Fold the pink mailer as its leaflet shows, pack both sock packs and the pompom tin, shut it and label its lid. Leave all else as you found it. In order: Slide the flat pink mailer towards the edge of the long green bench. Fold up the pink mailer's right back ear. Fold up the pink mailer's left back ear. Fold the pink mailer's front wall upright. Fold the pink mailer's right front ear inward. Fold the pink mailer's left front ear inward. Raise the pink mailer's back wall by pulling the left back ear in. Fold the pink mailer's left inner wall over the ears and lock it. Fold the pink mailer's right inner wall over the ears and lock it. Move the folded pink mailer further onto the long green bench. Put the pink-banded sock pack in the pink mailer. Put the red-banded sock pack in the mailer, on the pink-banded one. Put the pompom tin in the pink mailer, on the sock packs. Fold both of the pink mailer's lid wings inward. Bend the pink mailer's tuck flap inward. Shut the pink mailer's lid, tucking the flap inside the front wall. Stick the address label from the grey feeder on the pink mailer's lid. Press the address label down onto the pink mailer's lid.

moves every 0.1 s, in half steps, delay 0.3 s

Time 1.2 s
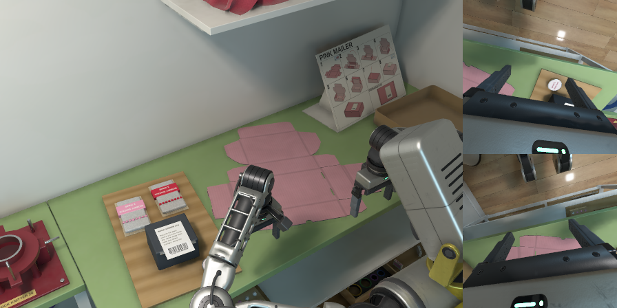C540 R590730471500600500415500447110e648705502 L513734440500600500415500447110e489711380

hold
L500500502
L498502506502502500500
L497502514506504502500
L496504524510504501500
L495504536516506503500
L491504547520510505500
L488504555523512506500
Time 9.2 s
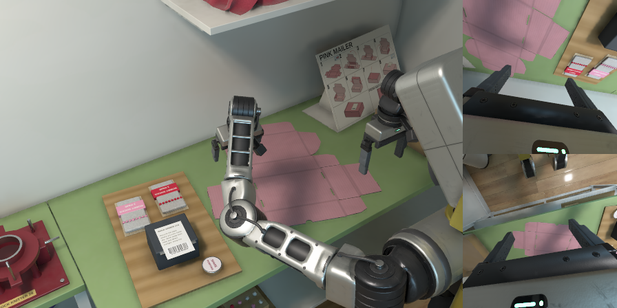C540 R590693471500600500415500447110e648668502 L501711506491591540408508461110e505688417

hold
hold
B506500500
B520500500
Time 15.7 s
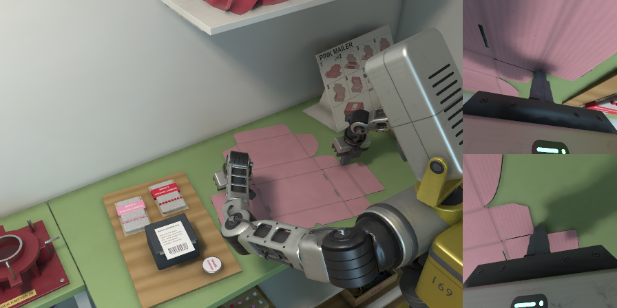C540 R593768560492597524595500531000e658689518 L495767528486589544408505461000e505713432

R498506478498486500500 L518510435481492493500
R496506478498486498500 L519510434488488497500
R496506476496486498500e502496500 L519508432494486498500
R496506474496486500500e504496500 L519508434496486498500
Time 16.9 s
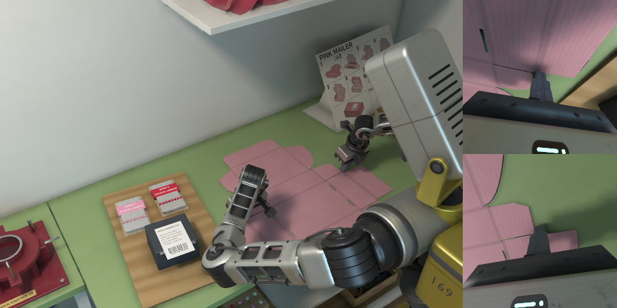C540 R591768551487597521584499555000e662688518 L505768495486597522416500446000e495717413

B490500500
B475500500
B463500500
B462500500
B471500500
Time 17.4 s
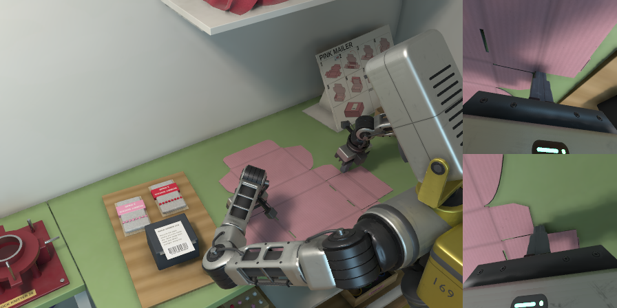C540 R592768550486597521584500555000e663688517 L506768493486597522416500445000e495717412

B487500500
hold
hold
hold
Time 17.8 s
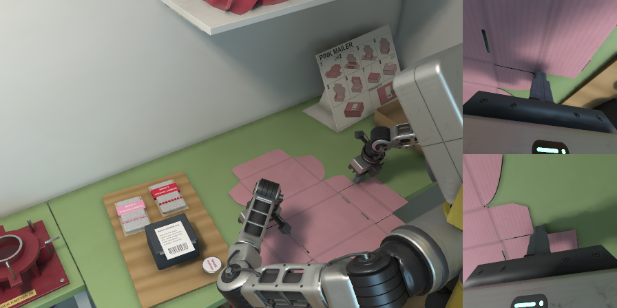C540 R600768536486597522584500555000e671688504 L514768480486597521416500445000e503717399

hold
hold
R501474512 L496458502498500498500
R502446524498500504500 L500418498496500498500
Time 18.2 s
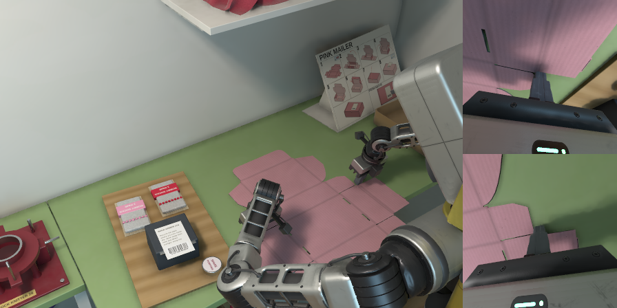C540 R600768536487597520584500555000e671688504 L514768480487597520416500446000e503717399

R489434537492504525500 L537430483496500496500
R471444544485506545540 L582470468492500495540
R449466548484506555540 L602494463487500493540
R433484547484506557540 L606500461487498493540e525524518
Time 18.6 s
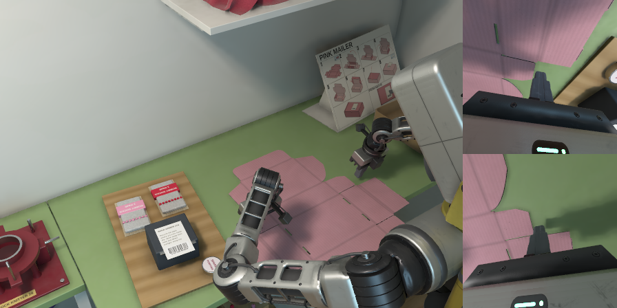C540 R600761539484597519584504554000e672686504 L515757479488598518416500445000e502713400

R425496543484508557540 L605500459489498493540e524516522
R421502540482508557540 L606498461489500493540e512492531
R420504538482508557526 L606498461487500493516e507474540
R428504535486506553500 L606500461487500493500e511468547
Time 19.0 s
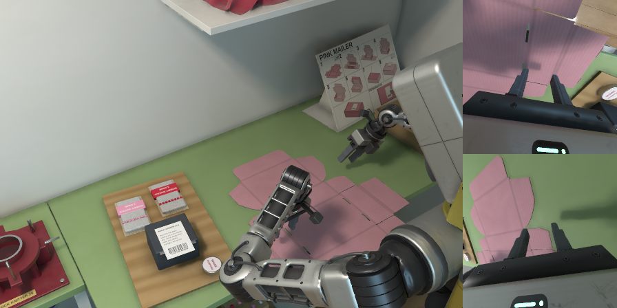C540 R590754548451587510578539548046e675690503 L534756472492599511416500445046e505716403

R457504521492504533500 L604506461489500493500e521482545
R484504505497502512500 L600518463494500494500
L590544470496500496500
L573566477
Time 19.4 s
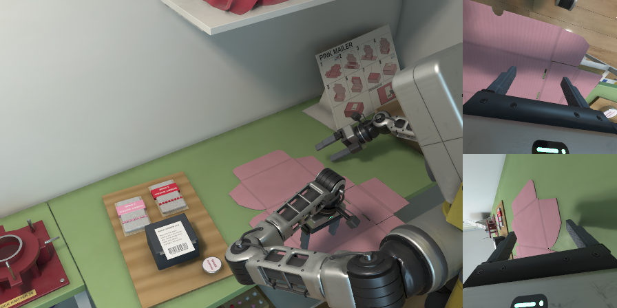C540 R573755557419558503555575536100e663704501 L560756462498600502416499445090e508712411

L541560487
L514544495
R500500500 L500534502
R496502498 L496530504
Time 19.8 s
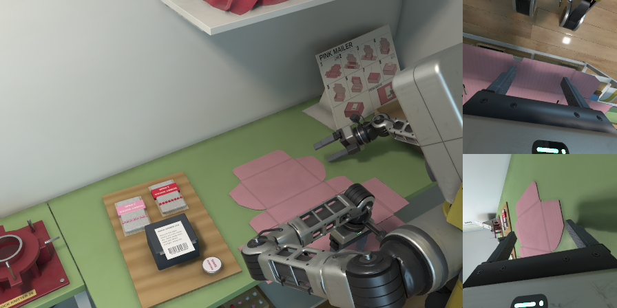C540 R572755557417556503553577536100e660706500 L578766456500600499416499445090e516717417

R475502484 L496518502
R452502467 L498506502
R441502462
R445502466
